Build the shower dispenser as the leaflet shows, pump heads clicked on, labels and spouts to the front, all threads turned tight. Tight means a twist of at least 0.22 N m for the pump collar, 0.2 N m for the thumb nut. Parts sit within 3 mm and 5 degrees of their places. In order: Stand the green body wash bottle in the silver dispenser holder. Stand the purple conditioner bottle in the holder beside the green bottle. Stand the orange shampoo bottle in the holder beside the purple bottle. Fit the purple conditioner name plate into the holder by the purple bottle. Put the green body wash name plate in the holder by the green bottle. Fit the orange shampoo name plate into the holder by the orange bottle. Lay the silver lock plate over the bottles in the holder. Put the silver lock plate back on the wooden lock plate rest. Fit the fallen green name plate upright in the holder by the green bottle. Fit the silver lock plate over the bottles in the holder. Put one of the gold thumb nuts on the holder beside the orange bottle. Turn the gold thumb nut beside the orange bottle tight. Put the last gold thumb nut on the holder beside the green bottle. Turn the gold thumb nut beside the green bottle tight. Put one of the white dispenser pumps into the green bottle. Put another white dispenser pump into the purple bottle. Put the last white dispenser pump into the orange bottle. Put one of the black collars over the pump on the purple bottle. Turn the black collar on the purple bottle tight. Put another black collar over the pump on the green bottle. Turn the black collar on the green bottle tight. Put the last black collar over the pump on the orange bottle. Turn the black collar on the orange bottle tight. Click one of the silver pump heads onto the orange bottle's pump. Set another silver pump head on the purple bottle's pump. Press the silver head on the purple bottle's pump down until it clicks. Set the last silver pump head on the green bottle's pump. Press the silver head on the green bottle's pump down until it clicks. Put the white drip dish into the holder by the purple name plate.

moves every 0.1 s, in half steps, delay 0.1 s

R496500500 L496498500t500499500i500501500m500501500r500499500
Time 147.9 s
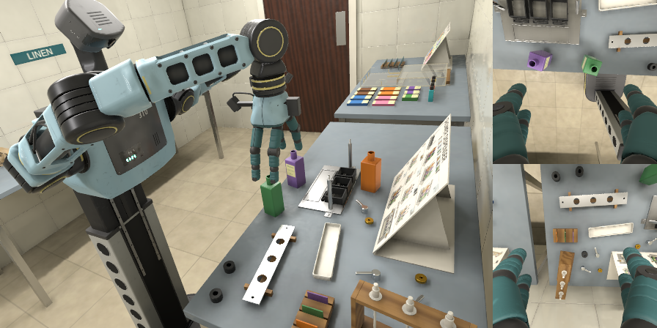C527 R503571387500600500547500588112t519434631i519566631m481566631r481434631e429528369 L504584492500600500453500412112t519566631i519434631m481434631r481566631e470552557

L494510496500502500500t500488500i500512500m500512500r500488500
L491530489500506500500
L487550483500510500500t500489500i500511500m500511500r500489500
R496498498 L485560481500512500500t500489500i500511500m500511500r500489500
L485564481500512498500t500489500i500511500m500511500r500489500
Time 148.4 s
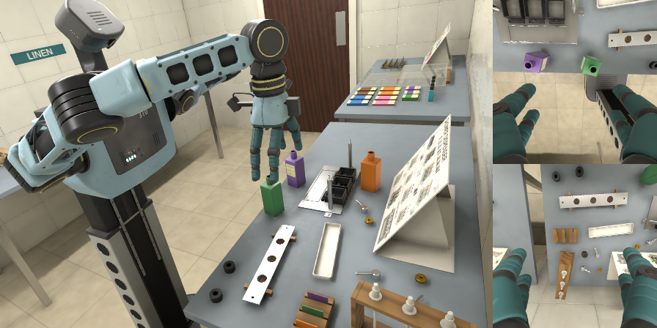C527 R503571387500600500547500588112t519434631i519566631m481566631r481434631e429528370 L503589491499600500450500413090t519553631i519446631m481446631r481554631e470552557

L485566479500512498500t500497500i500501500m500501500r500499500
L483568479500514500500t500490500i500516500m500516500r500484500
L483568479498514500500t500497500i500504500m500504500r500496500
L483568479498514500500
L485566479498512500500i500498499m500498499r500501499e510510495
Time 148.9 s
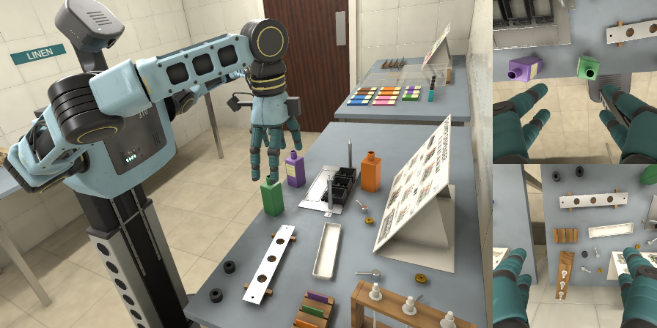C527 R503571387500600500547500588112t519434631i519566631m481566631r481434631e429528370 L501603487500600500442500418066t519541632i519459632m481459632r481541632e471554557

L485566479500512500500e514510493
L485566479500512498500
L483566479498514498500
L483566479498514498500
L483566479498514500500
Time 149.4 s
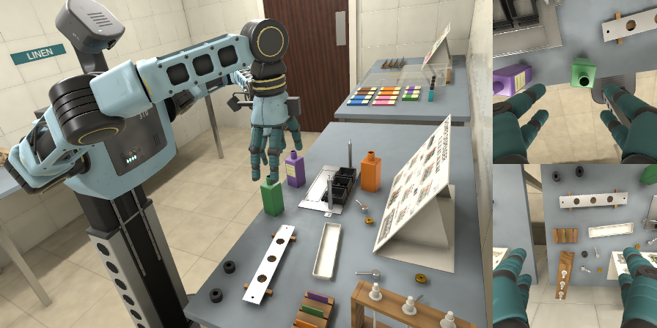C527 R503571387500600500547500588112t519434631i519566631m481566631r481434631e429528370 L498617483500600500435500424068t519542631i519458631m481458631r481541631e473556555

L485564479500512500500
L487550483500510500500
L491530489
L494512496
hold
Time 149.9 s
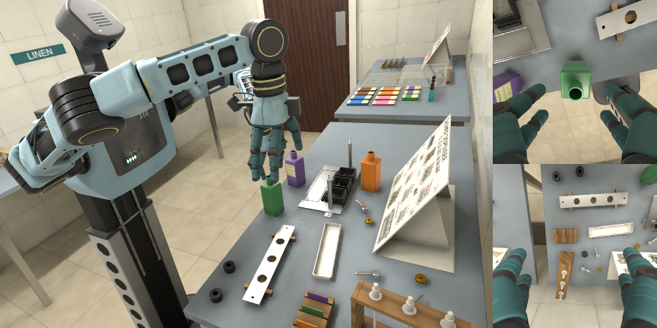C527 R503571387500600500547500588112t519434631i519566631m481566631r481434631e429528370 L496627479500600501430500428068t519542631i519458631m481458631r481541631e477555551

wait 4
L496498498
hold
hold
hold
L498520500
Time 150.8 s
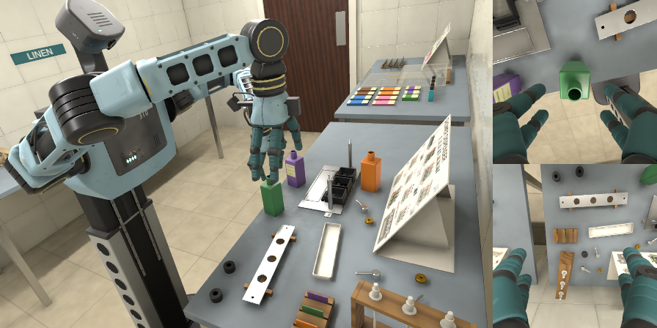C527 R503571387500600500547500588112t519434631i519566631m481566631r481434631e429528370 L496627479500600500430500429068t519542631i519458631m481458631r481541631e477556551

Re502502500 L498544500e506516494
L498568500e515522491
L498580500498498500500
L498578500
L496566500
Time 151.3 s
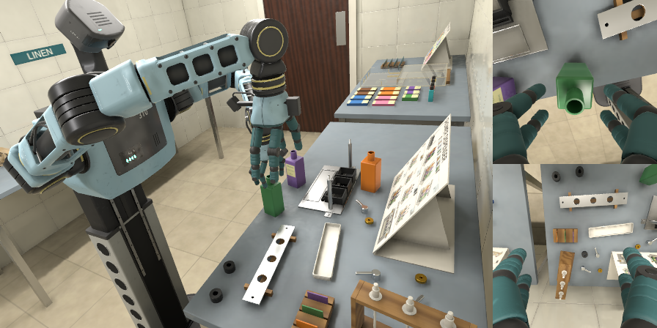C527 R503571387500600500547500588112t519434631i519566631m481566631r481434631e429528370 L496637479500600500430500428068t519542631i519458631m481458631r481541631e479558550

L496542500
hold
hold
Lt500495500i500506500m500506500r500494500
Lt500489500i500512500m500512500r500489500
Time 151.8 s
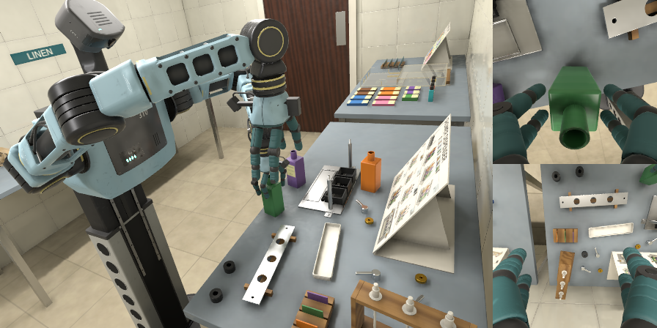C527 R503571387500600500547500588112t519434631i519566631m481566631r481434631e429528369 L496645479500600500431499428068t519542631i519458631m481458631r481541631e481560548

Lt500499500i500503500m500503500r500497500
Lt500492499i500513499m500513499r500486499
Lt500498500i500502500m500502500r500498500
Lt500490498i500513498m500513498r500487498
Lt500484496i500524494m500524494r500476494
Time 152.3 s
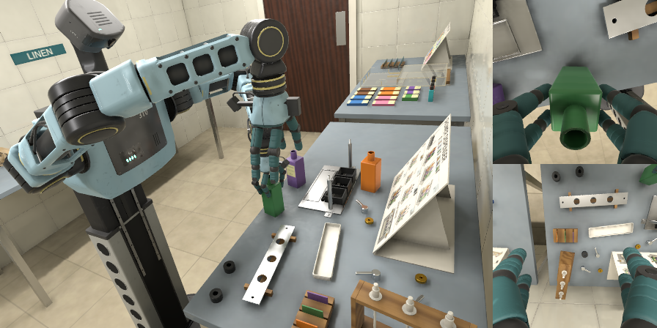C527 R503571387500600500547500588112t519434631i519566631m481566631r481434631e429528369 L496645479500600499431499428051t519534631i519467631m481466631r481533631e480560548

Lt500480495i500530491m500531491r500469491
Li500530491
Lt500482496r500471491
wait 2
L502476498500496500500
L510452499500490500500
L532428502500468498500
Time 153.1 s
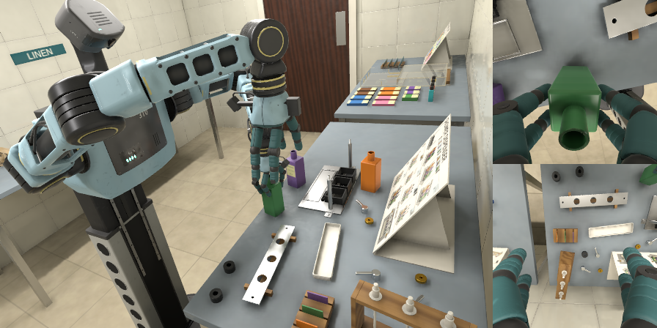C527 R503571387500600500547500588112t519434631i519566631m481566631r481434631e429528369 L496645479500600499431499428048t519532630i519468631m481467631r481531631e480560548

L556416504500444500500
L584406507500418500500
L602402506500402500500
L614404507500390500500
L620408508500386500500e528468466
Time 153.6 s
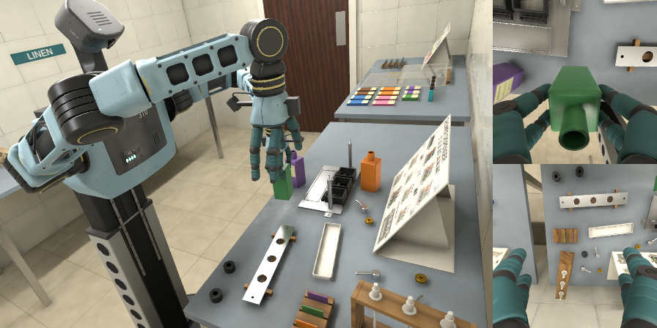C527 R503571387500600500547500588112t519434631i519566631m481566631r481434631e429528369 L509628480500600499465499406048t519532630i519468631m481467631r481531631e479557549

L622414508500382500500e535464454
L624422508502380500500
L624436510502380500500
L622452508500382498500
L608484507500394498500
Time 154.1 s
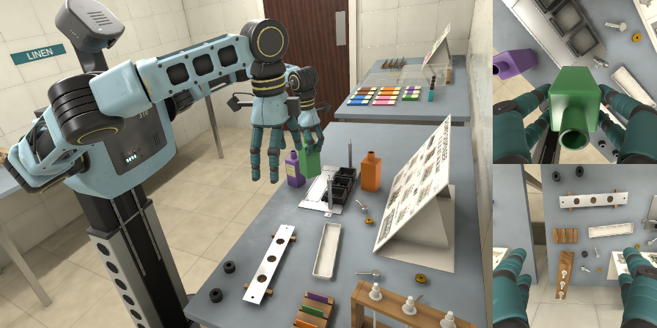C527 R503571387500600500547500588112t519434631i519566631m481566631r481434631e429528369 L534612482499600500545500411048t519532630i519468631m481467631r481531631e485551541

L590522506500412496500
L560570504502442498500
L534606502502468496500
L512620503e516534475
L502610502e511530481
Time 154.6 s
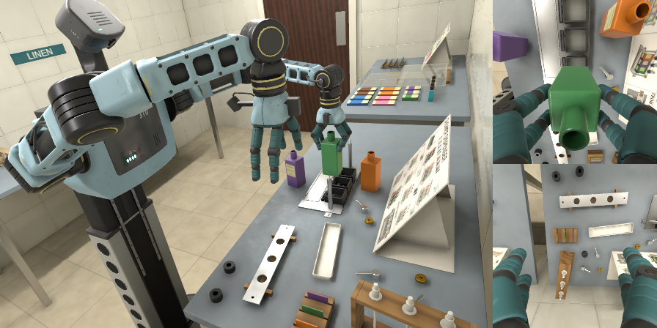C527 R503571387500600500547500588112t519434631i519566631m481566631r481434631e429528369 L551618483499600499586501448048t519532630i519468631m481467631r481531631e492552531

L496576502500500498500
L496542500
hold
hold
L496500500
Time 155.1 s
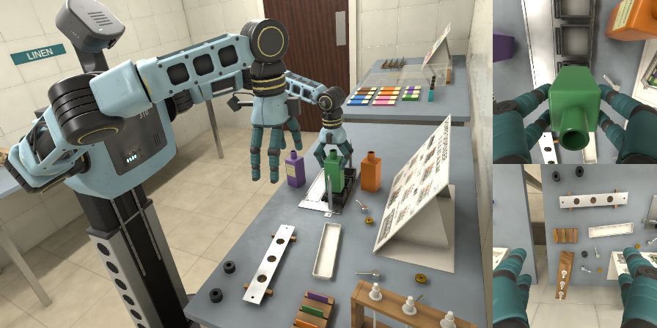C527 R503571387500600500547500588112t519434631i519566631m481566631r481434631e429528369 L552633483500600500587500450048t519532630i519468631m481467631r481531631e493556529

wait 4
L496496500
hold
hold
L496498500
hold
hold
L498506498500498500500
L498516498
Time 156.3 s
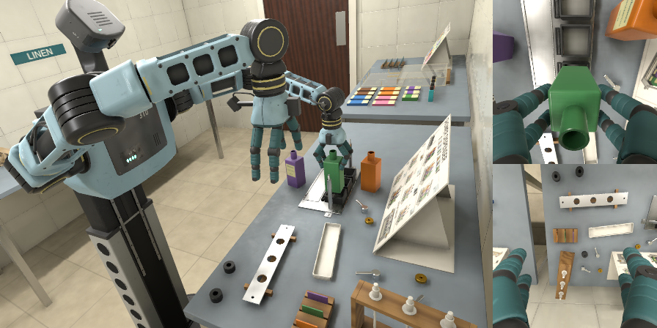C527 R503571387500600500547500588112t519434631i519566631m481566631r481434631e429528369 L552633484500600500587500450048t519532630i519468631m481467631r481531631e493556529

L498528498500498502500
L498536498
L498540498
L498536498
L496530500
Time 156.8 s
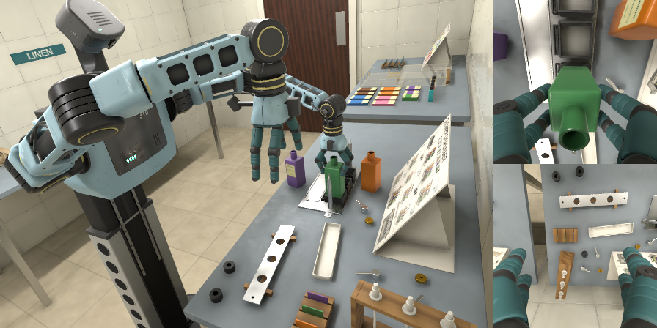C527 R503571387500600500547500588112t519434631i519566631m481566631r481434631e429528369 L552639483499600499587501451048t519532630i519468631m481467631r481531631e494558527

L496522500
hold
hold
L496500500
hold
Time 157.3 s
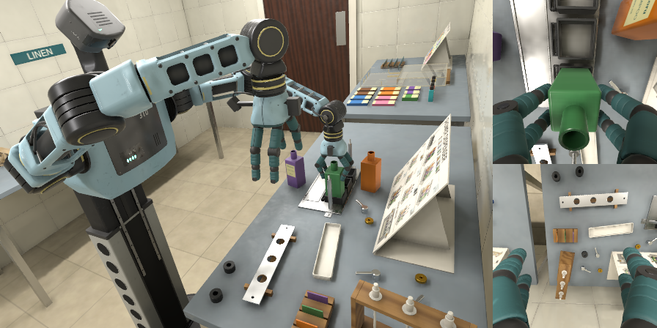C527 R503571387500600500547500588112t519434631i519566631m481566631r481434631e429528369 L552643483499600499587501451048t519532630i519468631m481467631r481531631e494560526

hold
Lt500491499i500516497m500516497r500485497
Lt500499500i500499500m500499500r500499500
Lt500502500i500498500m500498500r500502500
Lt500504500i500496500m500496500r500504500
Lt500508500i500493500m500493500r500509500
Lt500508500i500493500m500493500
Lt500505500i500496500m500496500r500505500
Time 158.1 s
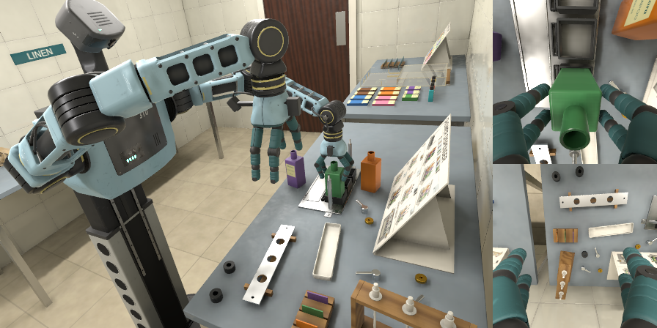C527 R503571387500600500547500588112t519434631i519566631m481566631r481434631e429528369 L552643483499600499587501451061t519538631i519462631m481461631r481538631e494560526

Lt500501500
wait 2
L496476500
L496452500
L496430500
L494420504500496500500t500501500i500499500m500499500r500501500
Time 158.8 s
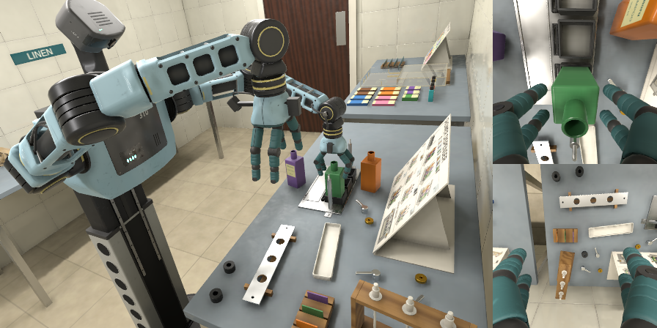C527 R503571387500600500547500588112t519434631i519566631m481566631r481434631e429528369 L552639483499600499587500451066t519541631i519459631m481459631r481541631e494559527

L483416519500482500500
L465420540500462500500
L442434568500434500500i500499500
L422452591500412500500
L409472608500396500500
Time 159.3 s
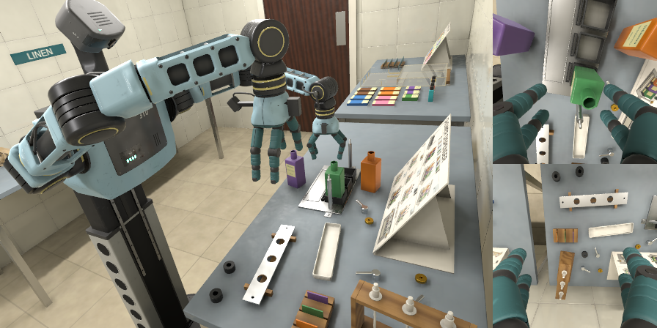C527 R503571387500600500547500588112t519434631i519566631m481566631r481434631e429528369 L547624490500600499596500473067t519542631i519459631m481458631r481541631e489554536

L403488614500388502500
L401504614500386502500
L405516608502390502500
L420526591502406502500
L437532570502428504500
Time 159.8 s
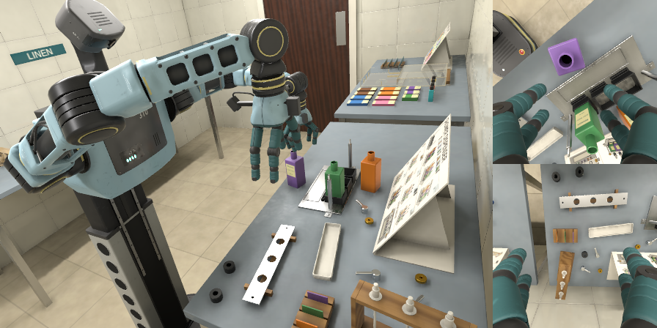C527 R503571387500600500547500588112t519434631i519566631m481566631r481434631e429528369 L528623513501600499589499546067t519542631i519458631m481458631r481541631e469560558

L459526543500454504500
hold
hold
hold
hold
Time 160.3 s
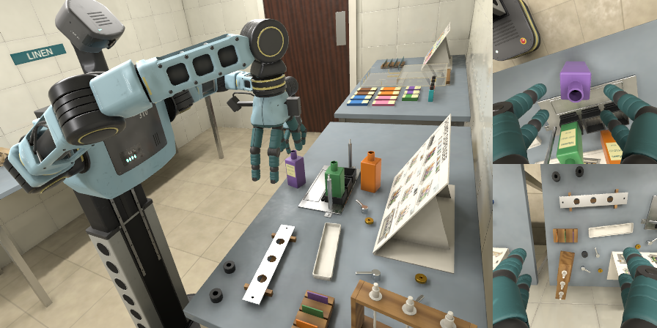C527 R503571387500600500547500588112t519434631i519566631m481566631r481434631e429528369 L522627520500600499574501567067t519542631i519458631m481458631r481541631e459563563

hold
L498520500
L498544500
L498568498502500498500
L498582498
L498578498
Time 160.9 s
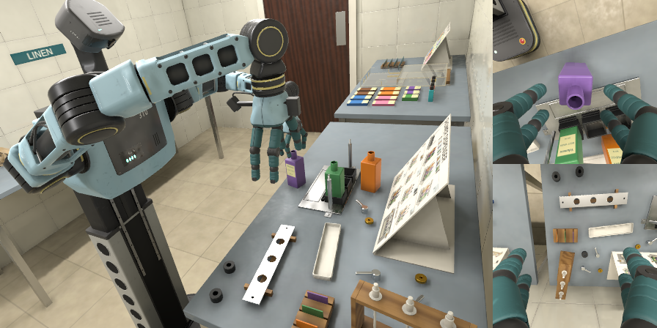C527 R503571387500600500547500588112t519434631i519566631m481566631r481434631e429528369 L522633520500600500574501568067t519542631i519458631m481458631r481541631e460563563

L498564500
L496540500
hold
L496506500
Lt500494500i500506500m500506500r500494500
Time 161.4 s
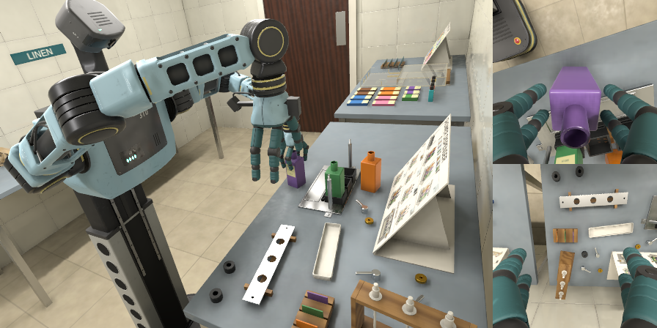C527 R503571387500600500547500588112t519434631i519566631m481566631r481434631e429528369 L522645520500600500574500568067t519542631i519458631m481458631r481541631e464563561

Lt500498500i500503500m500503500r500497500
Lt500491500i500513499m500513499r500487499
Lt500495500i500505500m500505500r500495500
Lt500495500i500505500m500505500r500495500
Lt500497500i500505500m500505500r500495500
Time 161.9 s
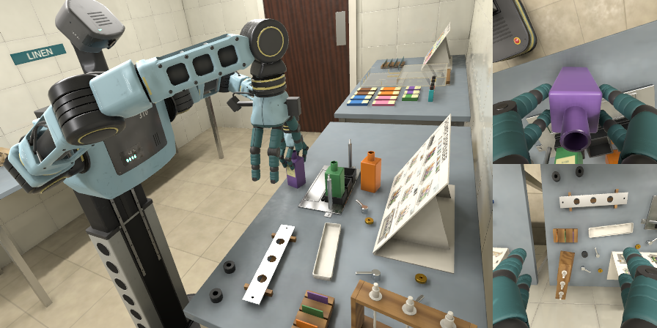C527 R503571387500600500547500588112t519434631i519566631m481566631r481434631e429528369 L522646520500600500574500568052t519535631i519466631m481466631r481534631e464563561

Lt500490499i500517497m500517497r500483497
Lt500483496i500528492m500528492r500472492
Lt500480495i500531490m500531490r500469490
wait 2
L500478498500502500500
L506460494500508500500
L527446484500528500500
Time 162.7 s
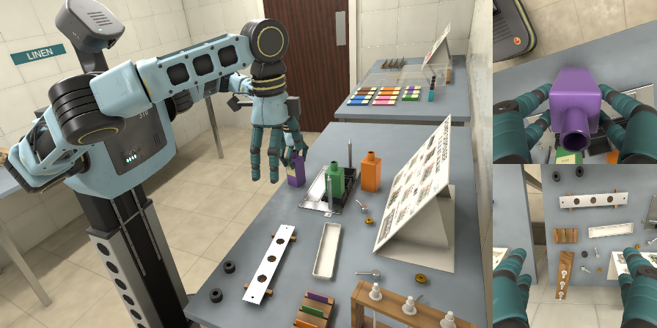C527 R503571387500600500547500588112t519434631i519566631m481566631r481434631e429528369 L522644520500600500574500567048t519532631i519468631m481468631r481532631e463563561

L550444471500550500500
L577450457500574500500
L598456446500592500500e588474435
L610462439500602500500e596470416
L612468437500606498500e594468404
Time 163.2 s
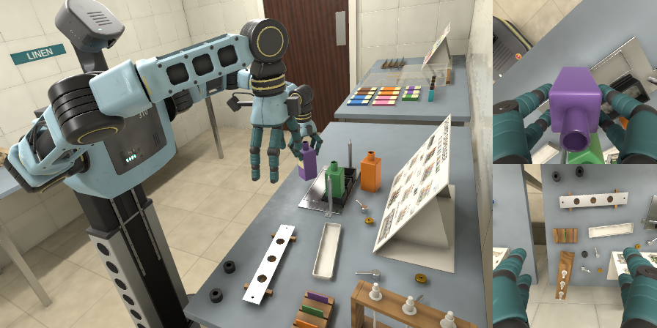C527 R503571387500600500547500588112t519434631i519566631m481566631r481434631e429528369 L536635513499600500595501530048t519532631i519468631m481468631r481532631e472560556

L612476439500606498500e587480397
L608482443500602496500e581488389
L589496450500586496500e567504398
L569508460500568496500
L542510475500542498500
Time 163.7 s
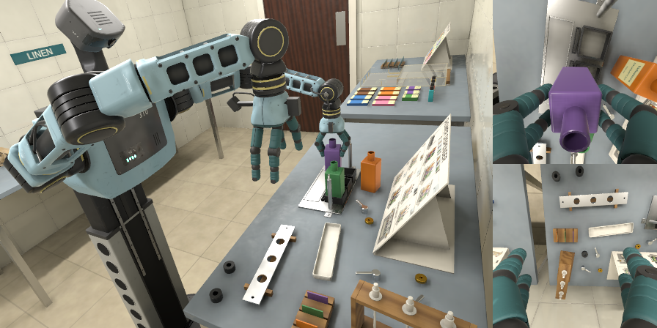C527 R503571387500600500547500588112t519434631i519566631m481566631r481434631e429528369 L557632502499600500593501463048t519532631i519468631m481468631r481532631e490556536

L519506487500522498500
L504502496
hold
hold
hold
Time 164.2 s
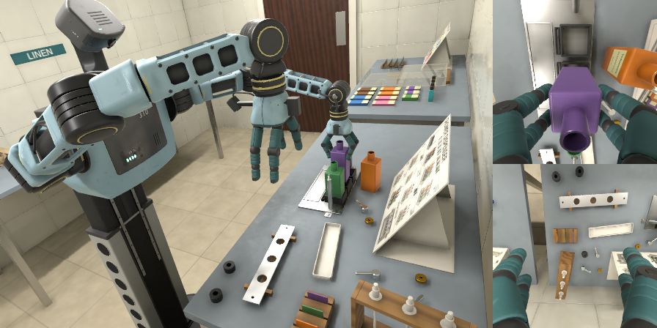C527 R503571387500600500547500588112t519434631i519566631m481566631r481434631e429528369 L562633500500600500587500450048t519532631i519468631m481468631r481532631e493558529

L498508500500498498500
L498518502
L498530502498498498500
L498536500
L496538500
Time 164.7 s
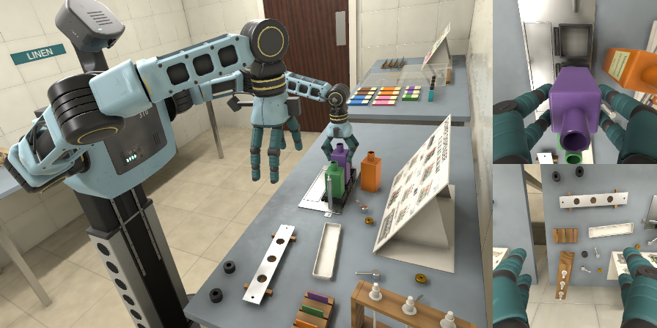C527 R503571387500600500547500588112t519434631i519566631m481566631r481434631e429528369 L562636500500600499587499451048t519532631i519468631m481468631r481532631e493559529

L496536500
L496530500
L496522500
hold
L496504500
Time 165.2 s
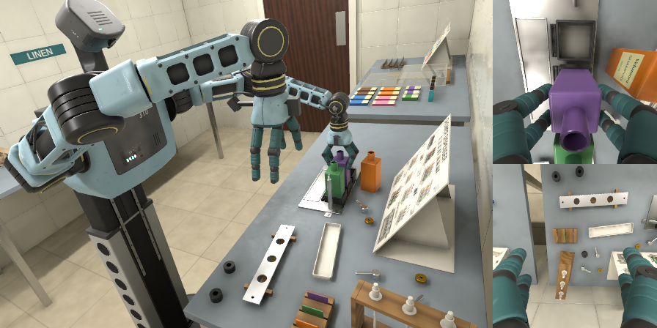C527 R503571387500600500547500588112t519434631i519566631m481566631r481434631e429528369 L562643500501600499587499451048t519532631i519468631m481468631r481532631e494562527

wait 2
Lt500491499i500516497m500516497r500484497
Lt500499500i500499500m500499500r500500501
Lt500502500i500498500m500498500r500502500
Lt500504500i500496500m500496500r500504500
Lt500508500i500492500m500493500r500508500
Lt500508500m500493500
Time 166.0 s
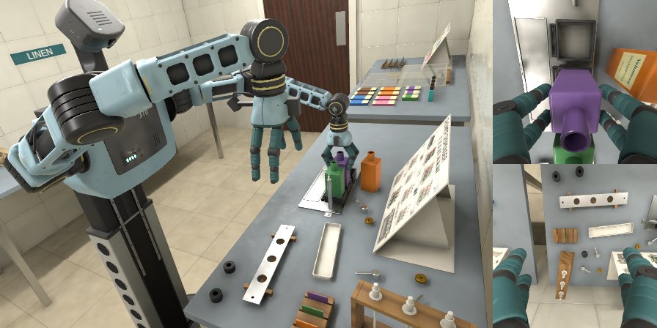C527 R503571387500600500547500588112t519434631i519566631m481566631r481434631e429528369 L562644500501600499587499451055t519536631i519465631m481465631r481536631e494563527

Lt500504500i500495500m500495500
Lm500498500r500502500
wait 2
L496476498
L496452498
L496426500
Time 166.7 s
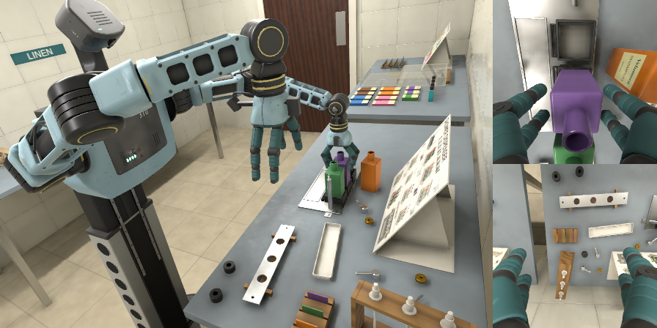C527 R503571387500600500547500588112t519434631i519566631m481566631r481434631e429528369 L562643500501600499587499451066t519542631i519459631m481459631r481541631e494562527

L496414500
L496406500
L496408500
L496432500
L496460500
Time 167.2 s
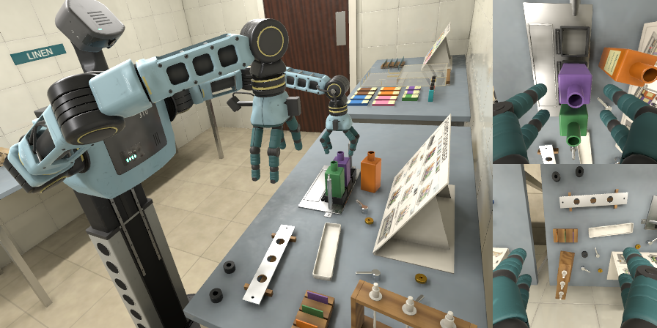C527 R503571387500600500547500588112t519434631i519566631m481566631r481434631e429528369 L562627500501600499587498451066t519542631i519459631m481459631r481541631e492556531

hold
hold
hold
hold
B501503500
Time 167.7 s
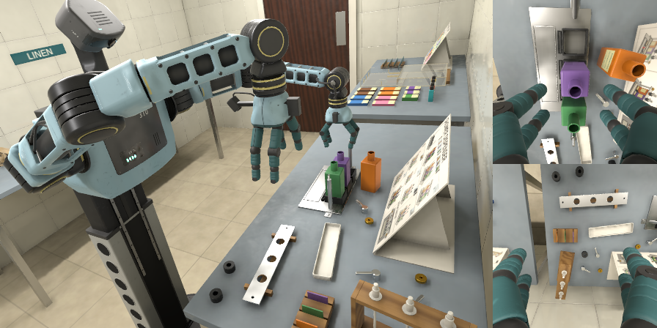C527 R503571387500600500547500588112t519434631i519566631m481566631r481434631e429528369 L562622500501600499587499451066t519542631i519459631m481459631r481541631e492555532

B502513499
B504527498
B507538497
L505506510 B508544497
L504504506500500502500 B508546497
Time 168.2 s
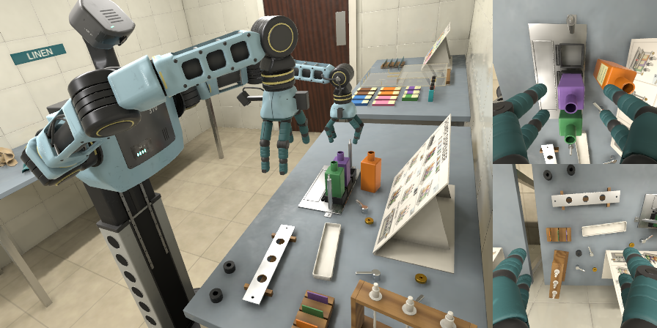C527 R510571396500600500547500588112t519434631i519566631m481566631r481434631e435528377 L569622508501600499587499450066t519542631i519459631m481459631r481541631e498555539

B507543497
L492494496 B506534497
B504521498
B503509499
B506508500
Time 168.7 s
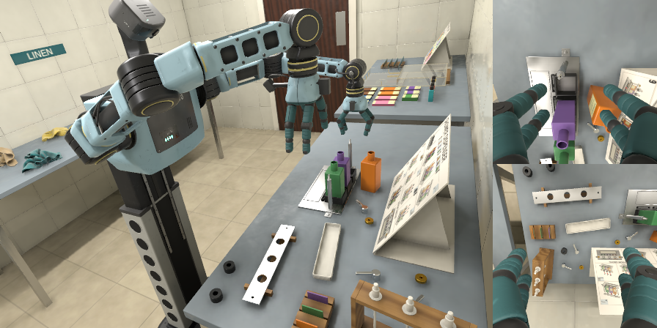C527 R522571410499600500548501588112t519434631i519566631m481566631r481434631e446527392 L582623522500600499586500450066t519542631i519459631m481459631r481541631e512555554

B515517499
B524529498
B531538497
B535543497
B536543497
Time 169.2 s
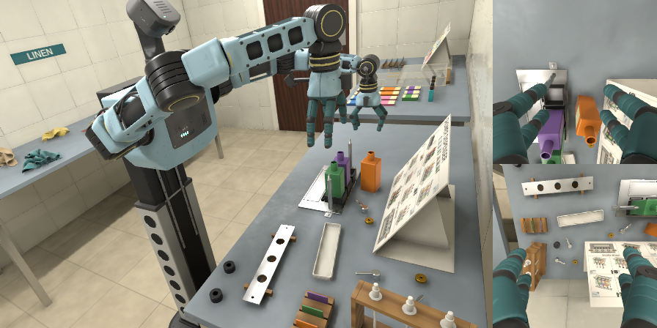C527 R538571415500600500549500587112t519434631i519566631m481566631r481434631e461528399 L599622527500600499586500449066t519542631i519459631m481459631r481541631e527555558

B532538497
B525530497
B516519498
B507508500
hold
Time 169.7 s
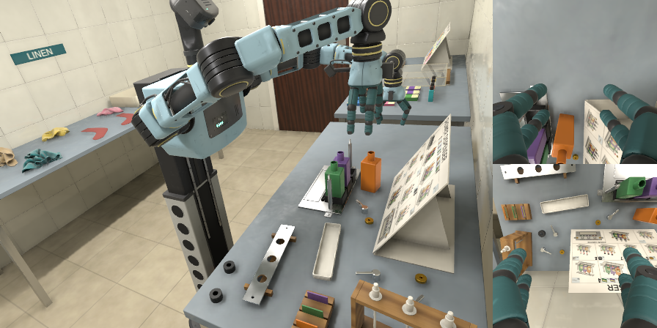C527 R558571422499600500550500587112t519434631i519566631m481566631r481434631e481527405 L620623533500600499585500448066t519542631i519459631m481459631r481541631e550555567

hold
hold
hold
hold
hold
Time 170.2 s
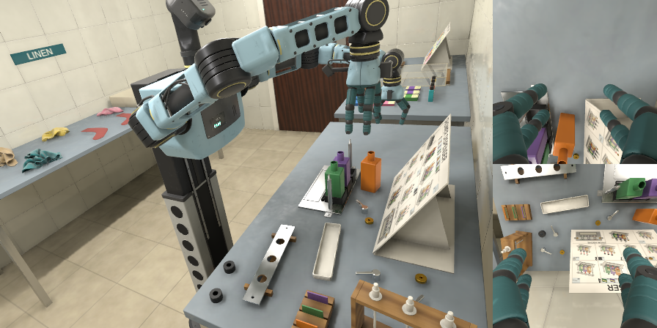C527 R557571422500600500549500587112t519434631i519566631m481566631r481434631e482528407 L619622533500600499586500448066t519542631i519459631m481459631r481541631e550555566

hold
hold
hold
hold
hold
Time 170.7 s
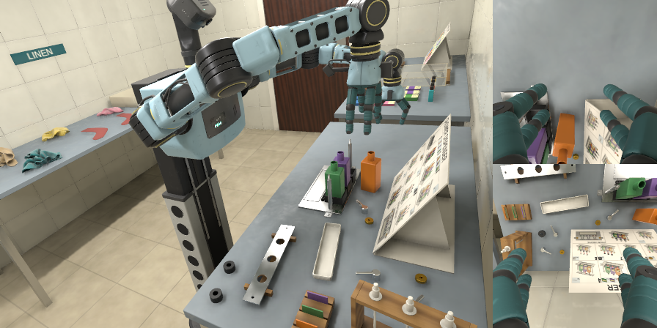C527 R557571422500600500550500587112t519434631i519566631m481566631r481434631e482528406 L619622533500600499586499448066t519542631i519459631m481459631r481541631e550555566

L479502479500502500500i500499500m500499500r500501500
L459504455500506500500
L435506426500510500500
L420508407500514500500
L409510394500516500500
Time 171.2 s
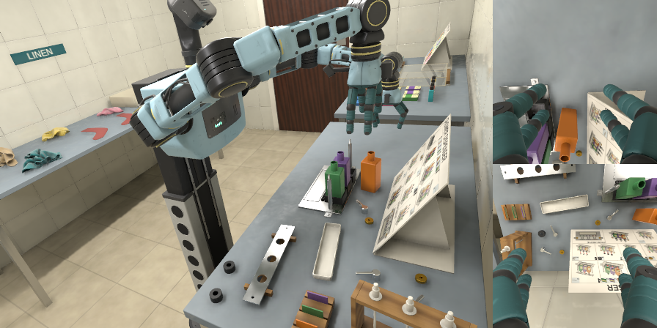C527 R557571422500600500550500587112t519434631i519566631m481566631r481434631e482528406 L613623525500600500584500445067t519542631i519458631m481459631r481542631e550555568

L405512390500516500500
L403514388500516502500
L403514390500516502500e514494465
L412512400500514502500e517492457
L427510417500512500500
